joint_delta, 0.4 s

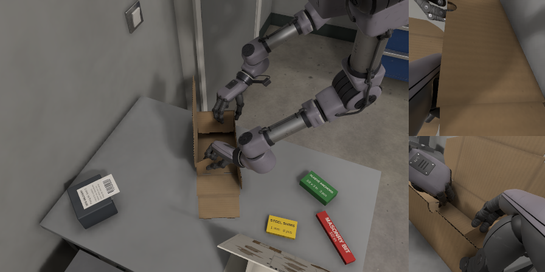R joints -38 -5 100 69 -28 -69, 213 -99 65, 21 38 -90, 92 23 31, 50, tips 16 13 124, 23 78 125, 5 79 125, -11 40 66, -27 38 60. L joints -20 -11 81 65 -36 -150, 318 53 24, 69 0 -73, -12 99 -12, 0, tips 11 -39 124, 21 -51 125, 5 -50 124, -12 -43 55, -28 -41 51. Torso joints 777. Base. Camera 424 706 1012, -9 -62 -78, -98 21 -5

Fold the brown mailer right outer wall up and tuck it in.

R486495504509556516484t498505500i500500500m500499500r500501500l500500500 L518507462518503486501t510463480i498518491m500516490r500501501l500500500 T498
